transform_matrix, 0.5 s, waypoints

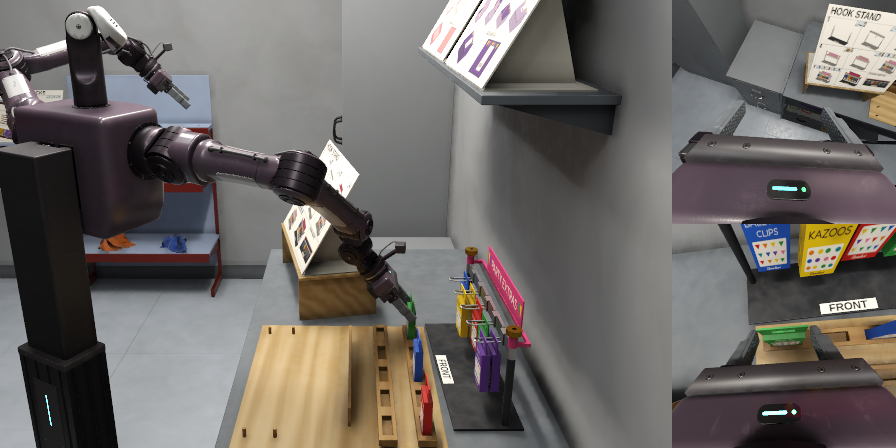R 413 -627 91, 31 -56 -77, -88 -48 0, 74. L 587 221 510, 48 -50 -72, -72 -69 0, 110. Base. Camera -929 -1208 827, 81 48 -33, 51 -86 0
right matrix: 0.370 -0.875 0.311 0.413 -0.674 -0.484 -0.559 -0.627 0.640 -0.003 -0.769 0.091; gripper: 0.074
left matrix: 0.497 -0.720 0.484 0.587 -0.518 -0.694 -0.500 0.221 0.696 -0.002 -0.718 0.510; gripper: 0.110
base: 0.000 0.000 0.000

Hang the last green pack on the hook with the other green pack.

right matrix: 0.370 -0.875 0.312 0.413 -0.674 -0.484 -0.559 -0.627 0.640 -0.003 -0.769 0.091; gripper: 0.054
left matrix: 0.498 -0.720 0.484 0.587 -0.517 -0.694 -0.501 0.221 0.696 -0.001 -0.718 0.510
